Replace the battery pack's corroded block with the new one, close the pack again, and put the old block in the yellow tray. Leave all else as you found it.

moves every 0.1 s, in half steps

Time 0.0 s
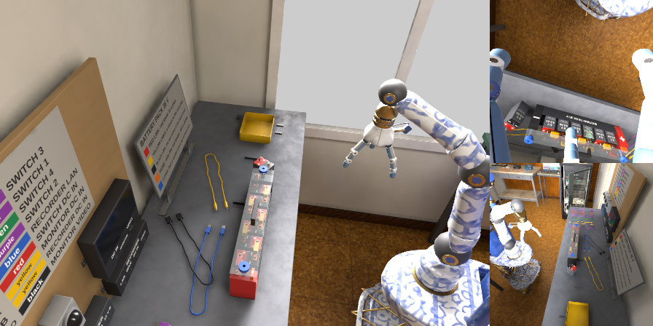C542 R606702474499600500470500405142t500418647i571541647m429541647e669681442

hold
R500496500
R500490500e500490500
R500482500e502480500
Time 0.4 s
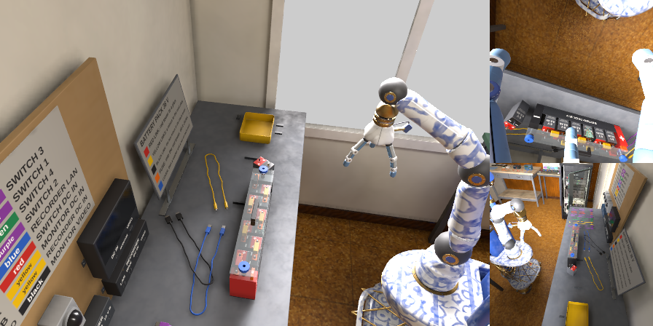C542 R606701474499600500470500405142t500418647i571541647m429541647e668680442

R500474500e502470500
R500464500e500464500
R500456500e498460500
R500450500e496460503
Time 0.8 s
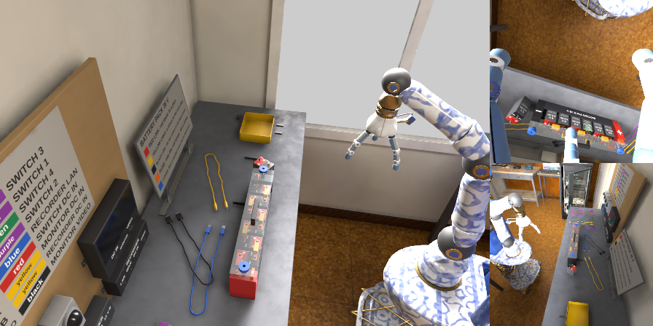C542 R606692474499600500470500405142t500418647i571541647m429541647e668673442

R500448500e494458503
R500454500e496458501
R500458500e500458500
R500458500e500458500
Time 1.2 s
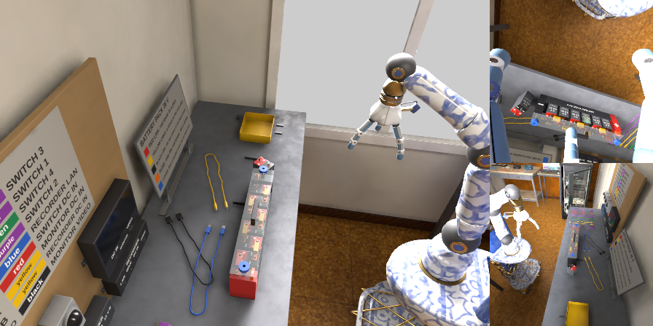C542 R606682474499600500470500405142t500418647i571541647m429541647e668664443

R500458500e500458500
R500460500e502458500
R500458500e500458500
R500460500e500460500
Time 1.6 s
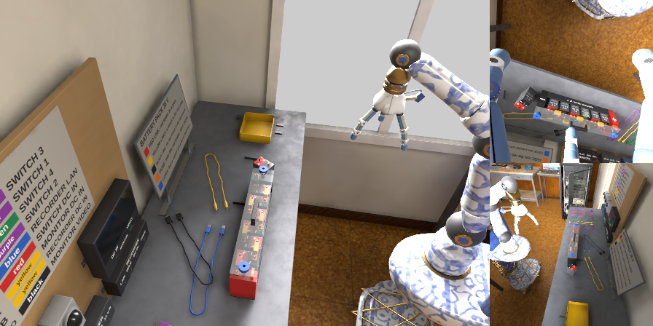C542 R606673474499600500470500405142t500418647i571541647m429541647e668655443

R500460500e500460500
R500460502e500458500
R500460500e502458500
R500458500e500458500
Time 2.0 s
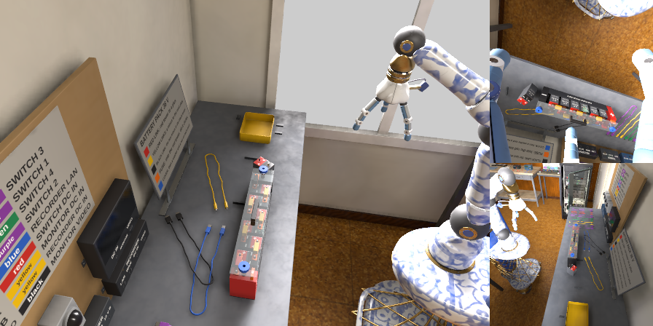C542 R606665474499600500470500405142t500418647i571541647m429541647e668646443

R500460500e500460500
R500460500e500460500
R500458500e500460500
R500460500e500460500
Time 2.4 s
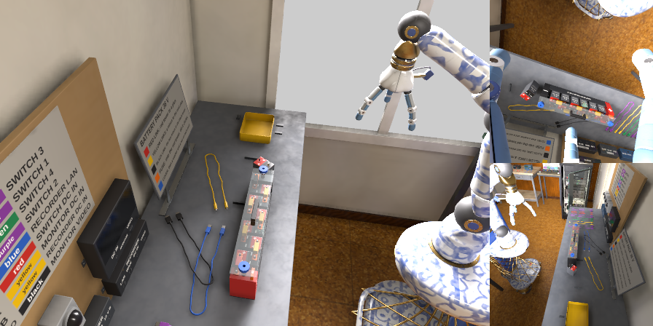C542 R606655474499600500470500405142t500418647i571541647m429541647e668637443

R500462500e502460500
R500460500e500460500
R500460500e500458498
R500460500e500458500
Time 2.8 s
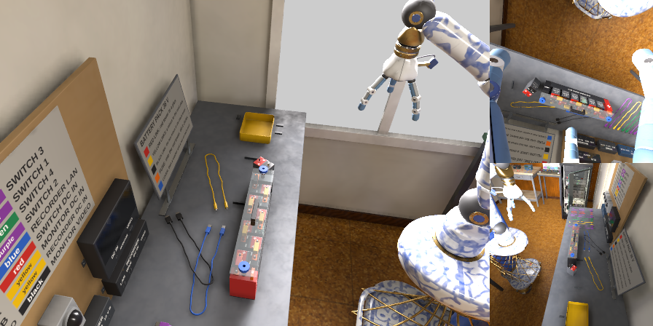C542 R606647474499600500470500405142t500418647i571541647m429541647e668628443

R500456500e500458500
R500458502e500458500
R500462500e502458500
R500468500e506458497
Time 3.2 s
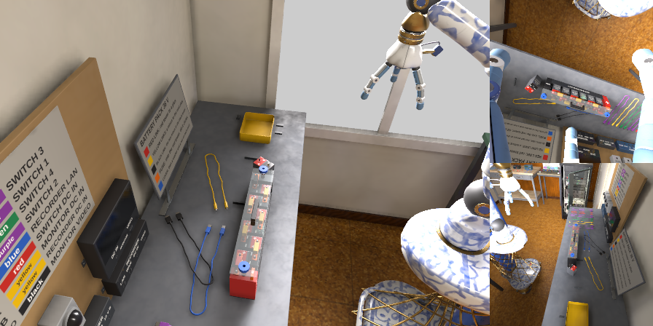C542 R606638474499600500470500405142t500418647i571541647m429541647e668619443

R500476500e507466497
R500486500e504480497
hold
hold
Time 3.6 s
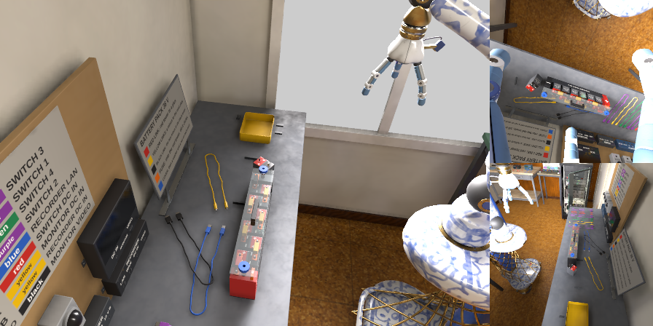C542 R606636474499600500470500405142t500418647i571541647m429541647e669614442

hold
B502501501
B506502502
B512503503
